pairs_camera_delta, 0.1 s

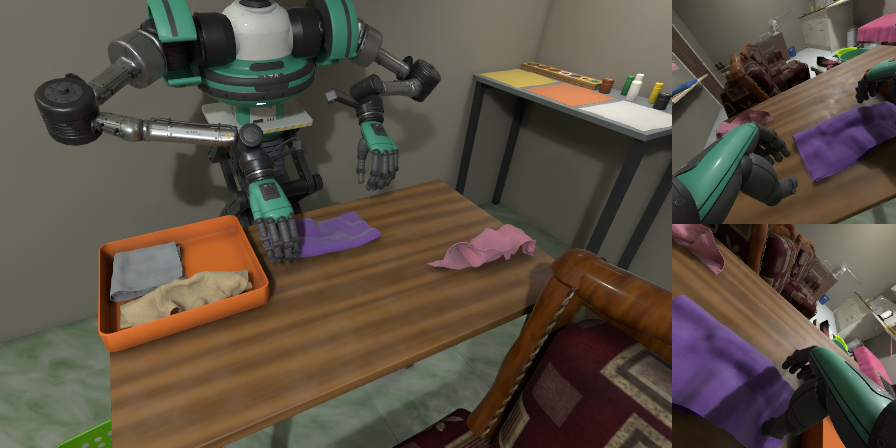R -110 41 851, 2 86 52, 45 45 -77, 79, tips 15 -1 125, 21 93 125, 4 94 125, -13 92 122, -28 93 108. L 71 -100 951, -19 91 37, -46 -41 79, 29, tips 15 -25 124, 21 -69 125, 4 -69 125, -13 -70 122, -27 -72 109. Base. Camera 541, 1 -83 -56

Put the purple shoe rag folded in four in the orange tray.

R: position x=+0 y=-14 z=-10 rotation rx=+0.0 ry=-0.4 rz=-0.3 grip=-2 thumb thumb_x=+0 thumb_y=+3 thumb_z=+0 index index_x=+0 index_y=-2 index_z=+0 middle middle_x=+0 middle_y=-2 middle_z=+0 ring ring_x=+0 ring_y=-3 ring_z=+0 little little_x=+0 little_y=-3 little_z=+1 | L: position x=+0 y=+0 z=+0 grip=+1 thumb thumb_x=+0 thumb_y=-1 thumb_z=+0 index index_x=+0 index_y=+0 index_z=+0 middle middle_x=+0 middle_y=+0 middle_z=+0 ring ring_x=+0 ring_y=+0 ring_z=+0 little little_x=+0 little_y=+0 little_z=+0 | base forward=+0 left=+0 turn_left=+0.0
